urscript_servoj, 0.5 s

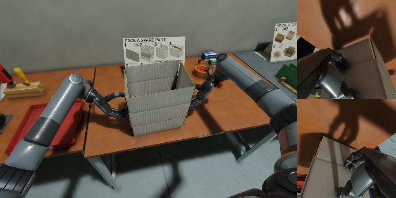R joints 35 62 -28 67 124 -98 112, 559 -317 969, 8 100 -1, -39 2 -92, 59, tips 17 9 123, 27 85 125, 6 85 125, -16 85 121. L joints 40 24 -25 80 95 -91 138, 577 -19 970, -7 -100 0, 40 -3 92, 60, tips 16 -8 124, 27 -84 125, 6 -85 124, -16 -85 121. Torso joints 687. Base. Head -14 46. Camera 129 -20 1444, 68 -17 -72, -25 -97 0
servoj([0.6157, 1.0883, -0.4827, 1.1732, 2.1576, -1.7181, 1.9520]) # right
rq_move(98) # right
set_thumb([0.017, 0.009, 0.123]) # right
set_index([0.027, 0.085, 0.125]) # right
set_middle([0.006, 0.085, 0.125]) # right
set_ring([-0.016, 0.085, 0.121]) # right
servoj([0.7051, 0.4247, -0.4302, 1.3988, 1.6496, -1.5898, 2.4017]) # left
rq_move(95) # left
set_thumb([0.016, -0.008, 0.124]) # left
set_index([0.027, -0.084, 0.125]) # left
set_middle([0.006, -0.085, 0.124]) # left
set_ring([-0.016, -0.085, 0.121]) # left
set_torso([0.687])
set_base([0.000, 0.000, 0.0000])
set_head([-0.2479, 0.7975])

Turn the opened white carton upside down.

servoj([0.6248, 1.0447, -0.4978, 1.1259, 2.1501, -1.7263, 1.9391]) # right
set_thumb([0.017, 0.008, 0.123]) # right
set_index([0.027, 0.084, 0.125]) # right
set_middle([0.006, 0.084, 0.125]) # right
servoj([0.7025, 0.4022, -0.4448, 1.3582, 1.6458, -1.5770, 2.3788]) # left
rq_move(99) # left
set_thumb([0.017, -0.011, 0.124]) # left
set_middle([0.006, -0.085, 0.126]) # left
set_base([0.000, 0.000, -0.0003])
